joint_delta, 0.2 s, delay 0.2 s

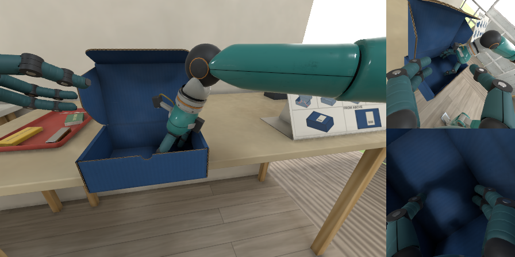R joints 67 33 -58 83 62 -67 90, 551 -22 822, 25 32 -91, 85 -53 5, 91, tips 0 -56 146, 12 53 147, -12 51 147. L joints 61 81 -63 117 -57 13 -104, 492 131 999, 46 -80 -39, -66 -60 46, 74, tips 0 46 146, 12 -45 146, -12 -45 147. Torso joints 475. Base. Head -11 26. Camera 196 -18 1059, 88 -17 -44, -19 -98 0

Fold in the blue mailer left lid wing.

R502480497447506517470500t500501500i500500500m500503500 L655556311537294426755501t500501500i500499500m500500500 B500500500
